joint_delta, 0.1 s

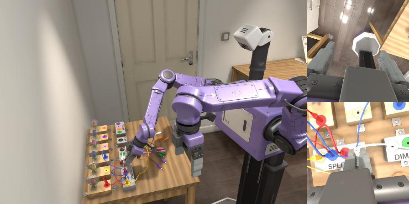R joints 111 29 51 92 -94 -59 98, 647 -166 70, 55 -8 -83, -15 -99 0, 10. L joints 158 16 20 73 14 -109 48, 531 249 382, 0 0 -100, 0 -100 0, 94. Torso joints 759. Base. Camera 798 718 882, -30 -83 -47, -93 36 -6

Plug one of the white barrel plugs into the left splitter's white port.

R497500499500496503502490 L501500500501500500500500 B500500500
